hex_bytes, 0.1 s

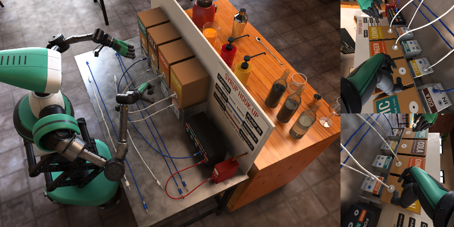R -87 1148 876, 76 65 8, -12 1 99, 15, tips 17 26 106, 17 69 107, 6 44 74, -10 40 66, -21 39 60. L -226 1148 1196, 58 65 49, -64 0 77, 15, tips 17 -25 106, 17 -68 108, 6 -43 74, -10 -40 66, -21 -39 60. Base. Camera 2192, 0 83 56, 100 0 0

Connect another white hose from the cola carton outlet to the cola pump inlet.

800800800800800800D60800800800800800800800800800800800800800800800800800800800800800D728008008008008008008008008008008008008008008007CA7FE800
